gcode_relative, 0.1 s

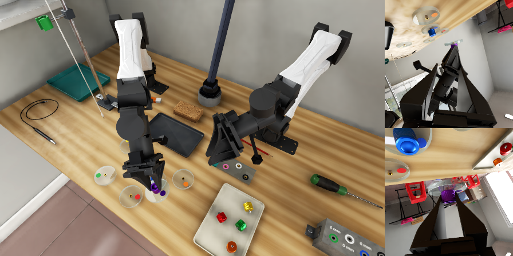R 475 95 96, 53 53 -67, -55 81 21, 24. L 338 190 139, 72 -59 -37, 69 55 48, 42. Camera 618 312 634, -53 -35 -77, -54 84 -1

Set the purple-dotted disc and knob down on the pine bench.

T1 G91 G1 X7.9 Y6.9 Z-8.3 A-2.9 B-1.6 C2.9 S13.8
T2 G91 G1 X0.0 Y12.6 Z-3.9 A-2.1 B4.9 C6.7 S42.0
